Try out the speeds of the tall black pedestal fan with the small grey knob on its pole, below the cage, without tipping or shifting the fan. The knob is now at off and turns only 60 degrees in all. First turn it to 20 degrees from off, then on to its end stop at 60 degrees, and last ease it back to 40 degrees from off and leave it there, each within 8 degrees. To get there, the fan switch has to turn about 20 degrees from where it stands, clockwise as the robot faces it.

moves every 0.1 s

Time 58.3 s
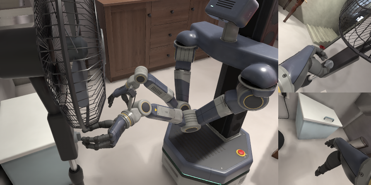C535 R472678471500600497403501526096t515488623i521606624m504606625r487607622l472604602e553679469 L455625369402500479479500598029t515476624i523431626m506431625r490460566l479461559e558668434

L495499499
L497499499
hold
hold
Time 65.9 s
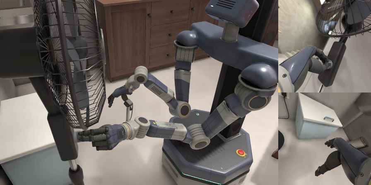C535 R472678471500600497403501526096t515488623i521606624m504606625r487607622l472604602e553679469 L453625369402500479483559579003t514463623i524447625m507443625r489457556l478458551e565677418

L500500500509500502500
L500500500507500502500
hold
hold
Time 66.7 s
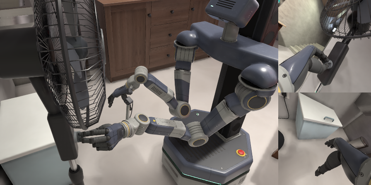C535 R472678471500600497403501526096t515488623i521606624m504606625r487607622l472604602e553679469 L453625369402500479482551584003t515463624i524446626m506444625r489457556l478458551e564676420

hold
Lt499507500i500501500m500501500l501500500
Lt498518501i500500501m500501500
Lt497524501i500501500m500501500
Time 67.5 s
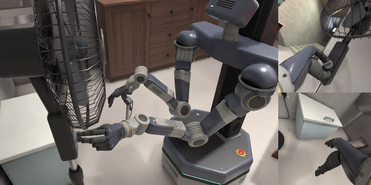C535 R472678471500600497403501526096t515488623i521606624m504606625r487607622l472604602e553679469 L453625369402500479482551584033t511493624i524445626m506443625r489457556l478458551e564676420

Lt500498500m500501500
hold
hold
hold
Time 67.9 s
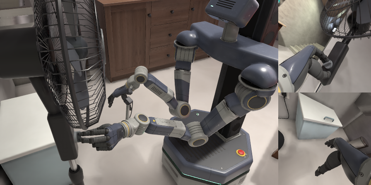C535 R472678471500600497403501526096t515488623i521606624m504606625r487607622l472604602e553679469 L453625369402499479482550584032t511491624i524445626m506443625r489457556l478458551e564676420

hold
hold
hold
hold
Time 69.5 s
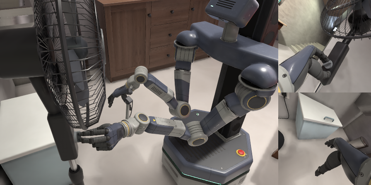C535 R472678471500600497403501526096t515488623i521606624m504606625r487607622l472604602e553679469 L453625368402500479482549585031t511491624i524445626m506443625r489457556l478458551e564676420

hold
L501499500
hold
hold
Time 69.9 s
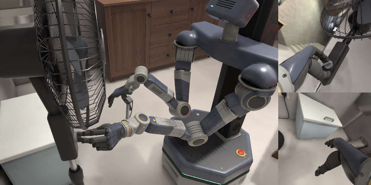C535 R472678471500600497403501526096t515488623i521606624m504606625r487607622l472604602e553679469 L453625368402500479482549585031t511491624i524446626m506443625r489457556l478458551e564676420

hold
hold
L501499500
hold
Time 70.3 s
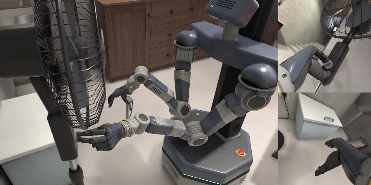C535 R472678471500600497403501526096t515488623i521606624m504606625r487607622l472604602e553679469 L453625368402500479482549585031t511491624i524446626m506443625r489457556l478458551e564676420

L501499499i500500499
hold
hold
hold
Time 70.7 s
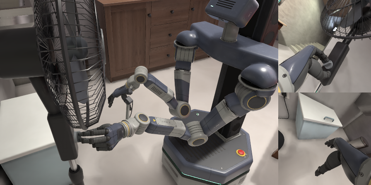C535 R472678471500600497403501526096t515488623i521606624m504606625r487607622l472604602e553679469 L453625368402500479482549585031t511491624i524446625m506443625r489457556l478458551e564676420

hold
L501498500
Lt500501500
hold
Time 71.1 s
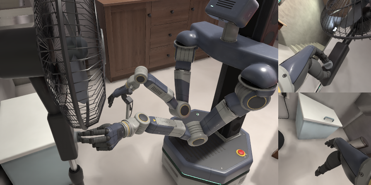C535 R472678471500600497403501526096t515488623i521606624m504606625r487607622l472604602e553679469 L453625368402500479482549585031t511491624i524446625m506443625r489457556l478458551e563676420

L501499499t500502500
hold
L501499498
hold
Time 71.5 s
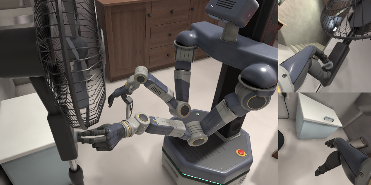C535 R472678471500600497403501526096t515488623i521606624m504606625r487607622l472604602e553679469 L453625368402500479482549585032t511492624i524446625m506444625r489457556l478458551e563676420

hold
L501499500
hold
hold
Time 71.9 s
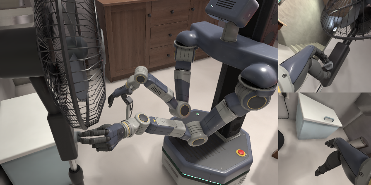C535 R472678471500600497403501526096t515488623i521606624m504606625r487607622l472604602e553679469 L453624367402500479482549585033t511492624i524446625m506444625r489457556l478458551e563676420

hold
hold
hold
hold
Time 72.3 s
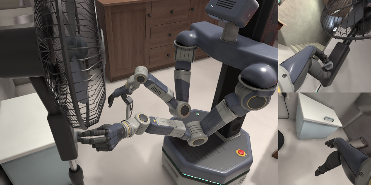C535 R472678471500600497403501526096t515488623i521606624m504606625r487607622l472604602e553679469 L453624367402500479482549585033t511492624i524446625m506444625r489457556l478458551e563676420

L502498500t504487501i500487501m500484501r501502510l501503509
L504498499t504495501i501476501m500475501
L507498499t503506500i501470500m500471500
L511498500t501516500i499475500m500478500l500500502
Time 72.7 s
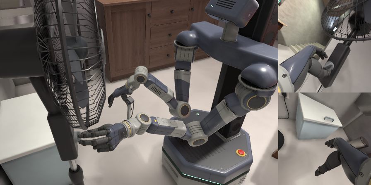C535 R472678471500600497403501526096t515488623i521606624m504606625r487607622l472604602e553679469 L455624367402500479482549585050t515488625i525424626m506420626r490459565l479461559e564676420

L516498502i499482499m500485500
L520499503m500492500
L525499505
L531499506
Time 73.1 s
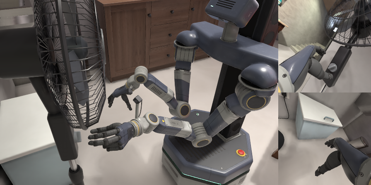C535 R472678471500600497403501526096t515488623i521606624m504606625r487607622l472604602e553679469 L464624368402500479482549585080t515501625i524406625m506406626r490459566l479461560e570680422

L536499507
L538499507
L538499508
L535500507
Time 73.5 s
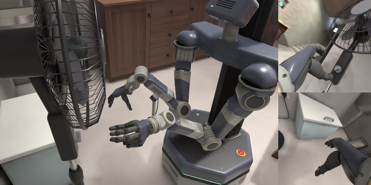C535 R472678471500600497403501526096t515488623i521606624m504606625r487607622l472604602e553679469 L480624372402500479482549585080t515501625i524406625m506405626r490459566l479461560e583686422

L526500505
L516499504
L508499502
hold
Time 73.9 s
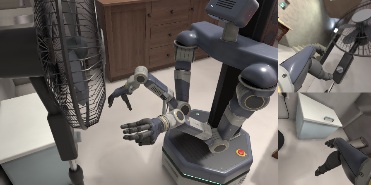C535 R472678471500600497403501526096t515488623i521606624m504606625r487607622l472604602e553679469 L488624374402500479482549585080t515501625i524406625m506405626r490459566l479461560e590688421

hold
hold
hold
hold
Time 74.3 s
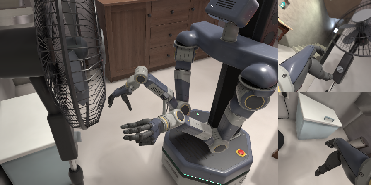C535 R472678471500600497403501526096t515488623i521606624m504606625r487607622l472604602e553679469 L488624374402500479482549585080t515501625i524406625m506405626r490459566l479461560e590688421

hold
hold
hold
hold
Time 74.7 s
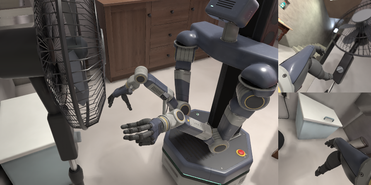C535 R472678471500600497403501526096t515488623i521606624m504606625r487607622l472604602e553679469 L488624374402500479482549585080t515501625i524406625m506405626r490459566l479461560e590688421

done
